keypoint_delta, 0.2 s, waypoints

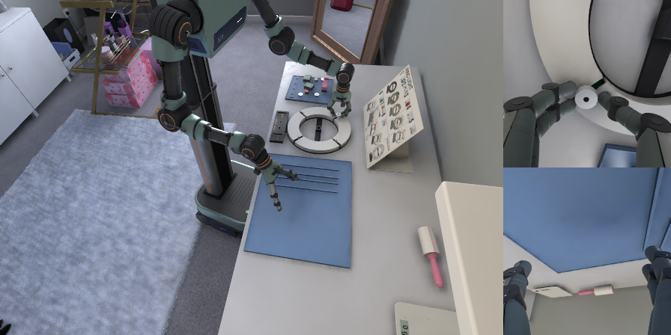R 54 984 684, 49 83 -25, 46 0 89, 126, tips 0 -75 146, 12 74 147, -12 74 147. L 348 1075 1207, 0 100 0, -99 0 15, 24, tips 0 21 145, 12 -20 146, -12 -20 146. Base. Camera 1121, -6 77 64, 100 8 0

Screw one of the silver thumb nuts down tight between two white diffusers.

R500500500t500500500i500500500m500500500 L499500500508500478496500518t500499500i500501500m500501500 B500500500
